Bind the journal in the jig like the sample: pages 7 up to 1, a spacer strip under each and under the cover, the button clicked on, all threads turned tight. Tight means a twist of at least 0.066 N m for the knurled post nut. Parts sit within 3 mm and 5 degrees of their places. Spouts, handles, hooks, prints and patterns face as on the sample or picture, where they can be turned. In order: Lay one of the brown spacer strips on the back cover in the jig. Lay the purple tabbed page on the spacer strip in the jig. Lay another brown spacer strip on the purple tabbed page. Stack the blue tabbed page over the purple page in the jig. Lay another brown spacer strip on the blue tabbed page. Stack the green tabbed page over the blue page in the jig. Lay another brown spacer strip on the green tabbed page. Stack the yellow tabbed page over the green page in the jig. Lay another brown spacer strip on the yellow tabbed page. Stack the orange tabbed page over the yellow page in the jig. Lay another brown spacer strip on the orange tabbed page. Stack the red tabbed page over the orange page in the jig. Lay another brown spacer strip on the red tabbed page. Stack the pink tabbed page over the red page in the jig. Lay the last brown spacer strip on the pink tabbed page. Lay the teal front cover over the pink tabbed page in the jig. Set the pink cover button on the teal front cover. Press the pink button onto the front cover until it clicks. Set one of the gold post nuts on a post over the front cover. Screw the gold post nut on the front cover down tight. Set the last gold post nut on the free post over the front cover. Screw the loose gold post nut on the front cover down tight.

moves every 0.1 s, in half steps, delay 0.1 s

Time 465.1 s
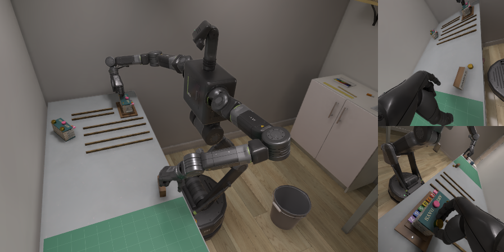C536 R394716629500600500530501405019t515528624i524561625m507563625r490541557l478541552e457656657 L493704425500600500589500454052t515499624i515407625m506456574r491460566l479461560e586632418

R500498500498588499500t501510497i499496499m499494498
R498498499497564501500r500501499
R496498498499534502500t500508498r500501499
R496498498500514500500
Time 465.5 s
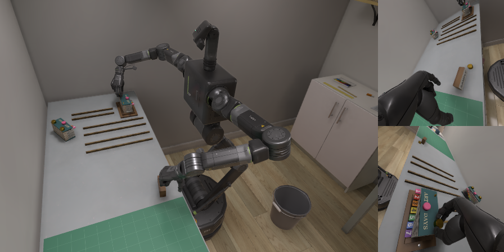C536 R394716629500600500483500401019t515528624i523561625m506563625r490542556l478542551e467647665 L493704425500600500589500454052t515499624i515407625m506456574r491460566l479461560e586632418

hold
hold
hold
R500500500500516500500
R498500499500536500500
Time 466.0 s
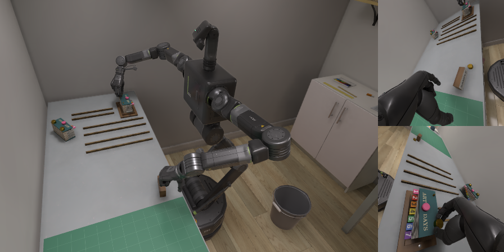C536 R394716629500600500481500402019t515528624i523561625m506563625r490542556l478542551e468647666 L493704425500600500589500454052t515499624i515407625m506456574r491460566l479461560e586632418

R498500499500564500500
R499500502500586500500
R499500502500582500500e539450516
R499500502500568500500
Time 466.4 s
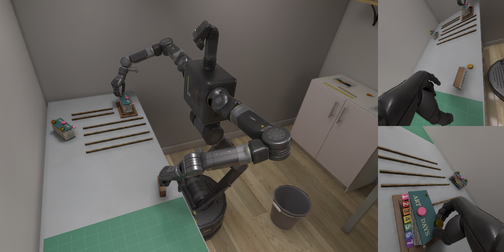C536 R394716629500600500439500421019t515528624i523561625m506563625r490542556l478542551e475637669 L493704425500600500589500454052t515499624i515407625m506456574r491460566l479461560e586632418

R496500498500558500500
R497500501500554500500
R498500499500548500500
R498500499500540500500
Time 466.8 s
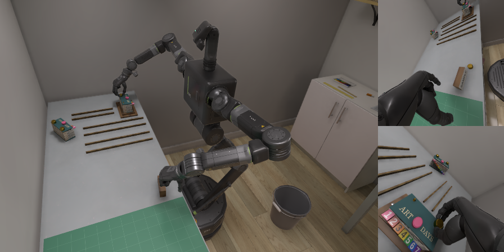C536 R394716629499600500413499451019t515528624i523561625m506563625r490542556l478542551e477632669 L493704425500600500589500454052t515499624i515407625m506456574r491460566l479461560e586632418

R498500499500522500500
R497500501500508500500
hold
hold
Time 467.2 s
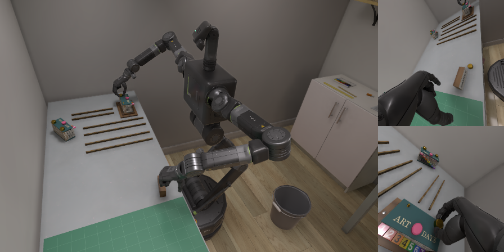C536 R394716628499600500407499463019t515528624i523561625m506562625r490542556l478542551e477631669 L493704425500600500589500454052t515499624i515407625m506456574r491460566l479461560e586632418

R497500501501516498500
R499500502501534498500e505510504
R500500500500552500500t499509498r500501500
R498500499500564500500
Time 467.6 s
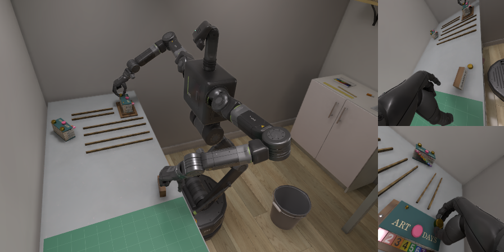C536 R394715629500600500403500478019t515528624i523561625m506562625r490542556l478542551e478632670 L493704425500600500589500454052t515499624i515407625m506456574r491460566l479461560e586631418

R498502499500574500500
R496500503500586500500
R497500501500594500500
R497500501500578500500
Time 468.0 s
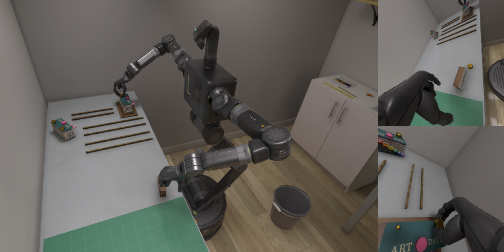C536 R394716629500600500405500531019t514528624i523561625m506562625r490543556l478542551e473640668 L493704425500600500589500454052t515499624i515407625m506456574r491460566l479461560e586632417

R499500502500552500500
R499500502500526500500
R499500502i500497499
hold
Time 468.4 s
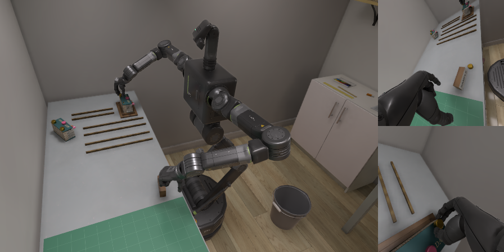C536 R393716629499600499420500560019t514528624i523560625m506562625r490543556l478542551e469645666 L493704425500600500589500454052t515499624i515407625m506456574r491460566l479461560e586632417

hold
R499500502501502498500
R499500502501516498500
R499500502500534500500
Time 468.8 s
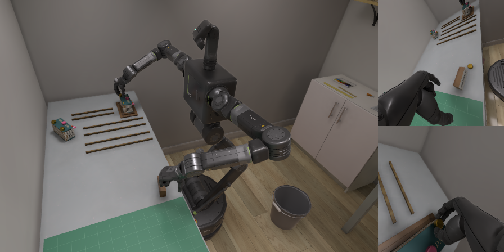C536 R393716629500600500421500561019t514528624i524560625m506562625r490543556l478542551e468646666 L493704425500600500589500454052t515499624i515407625m506456574r491460566l479461560e586632418

R499500502500564500500
R499500502500588500500
R498500499501602498500
R500500500501600498500
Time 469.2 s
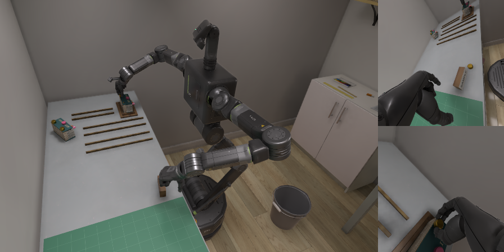C536 R393716629499600499458501591019t514528624i524560625m506562625r490543556l478542551e459656658 L493704425500600500589500454052t515499624i515407625m506456574r491460566l479461560e586632418

R500500500501580498500
R500500500501552498500
R500498500501526498500
Rt502508498i499499500
